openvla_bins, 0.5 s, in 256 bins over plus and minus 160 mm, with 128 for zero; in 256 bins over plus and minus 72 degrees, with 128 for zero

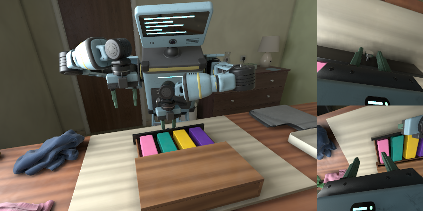R -132 -8 643, 4 92 40, 97 -12 19, 65. L 49 121 794, 4 92 40, 98 -12 18, 41. Base. Camera 1277, -5 -92 -39

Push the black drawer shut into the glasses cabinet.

128 128 128 128 128 128 150 128 128 128 128 128 128 45 128 128 128
